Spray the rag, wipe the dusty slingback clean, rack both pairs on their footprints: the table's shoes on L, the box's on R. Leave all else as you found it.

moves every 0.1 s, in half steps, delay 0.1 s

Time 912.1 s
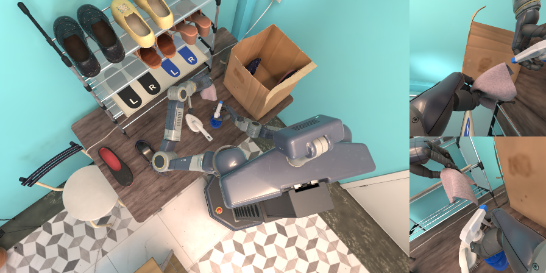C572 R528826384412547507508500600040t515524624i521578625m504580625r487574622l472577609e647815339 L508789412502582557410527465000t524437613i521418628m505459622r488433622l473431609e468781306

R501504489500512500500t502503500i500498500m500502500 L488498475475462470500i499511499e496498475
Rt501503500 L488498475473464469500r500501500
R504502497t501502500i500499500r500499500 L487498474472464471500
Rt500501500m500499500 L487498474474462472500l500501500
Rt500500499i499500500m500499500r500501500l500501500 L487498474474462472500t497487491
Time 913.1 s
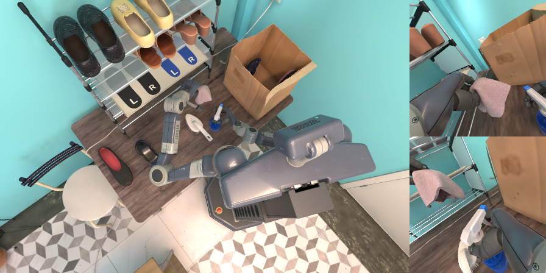C572 R527827383412547511513500599053t515517624i521584625m504586625r487580622l472583609e644817335 L501790398525594522473528408000t523437614i521418628m505460621r488434622l473432610e466779292

Ri500521498m500512500r500516500 L485498473473464469500e497492480
Rt500490500i500513498m500503500 L485500473474462472500
L485500473474462472500
Ri500501500 L485500473472464471500i499511499
Ri500498501 L485500473472464471500
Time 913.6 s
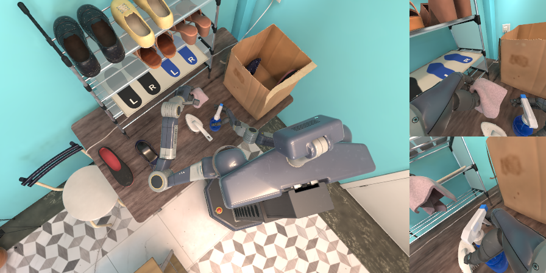C572 R527827383412547511513500599093t515495624i521609623m504598625r487599622l472599605e644817335 L496790389548587511517503401000t523437614i521418627m505461621r488434622l473432610e466777286

Ri500496502 L486500472474462472500r500501500e498488478
Ri500495502 L484500471474462472500l500501500e498488478
Ri500496501 L486502472476466473500e500492479
Ri501496501 L488502475477470476500
L492500482482478483500
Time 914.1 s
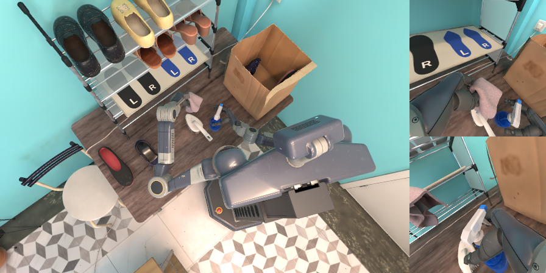C572 R527827383412547511513500599090t515495624i521602625m504598625r487599622l472599605e644817335 L492790382566574511545472415000t523437613i521418627m505461621r488435622l473433610e466775281

Ri501498500 L497498489490486490500
Ri500499500 L501498494496494495500
L502498496
Lt498487490
hold
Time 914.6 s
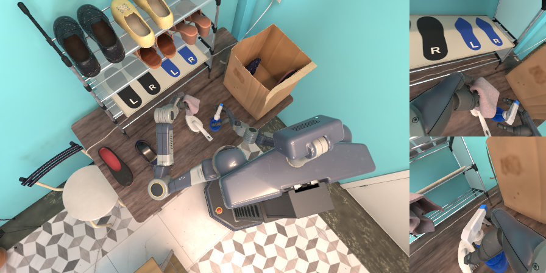C572 R527827383412547511513500599089t515495624i521600625m504598625r487599622l472599605e644817335 L492790380569571512549466420000t523437613i521418627m505461621r488435622l473433610e466774280

hold
Li499512499
Ri500501500
L504500500
hold
